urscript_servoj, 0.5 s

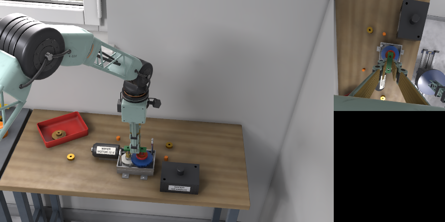R joints 31 51 81 0 49 59, 812 -473 110, 0 0 -100, -100 0 0, 19. Torso joints 143. Camera -290 -601 1237, 76 1 -65, 6 -100 5
servoj([0.5436, 0.8886, 1.4070, -0.0016, 0.8488, 1.0319])
rq_move(228)
set_torso([0.143])

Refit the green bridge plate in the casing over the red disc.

servoj([0.5437, 0.9003, 1.4113, -0.0009, 0.8324, 1.0311])
rq_move(255)
